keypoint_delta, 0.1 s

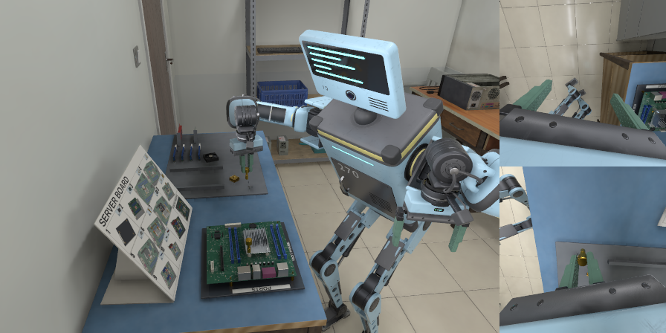R -16 625 1126, 0 100 0, -92 0 -38, 17. L 387 526 602, 1 100 0, -99 1 17, 110. Base. Camera 751, 0 48 88, 100 1 0

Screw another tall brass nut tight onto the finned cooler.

R507499455482500496516500503 L500500500 B500500500
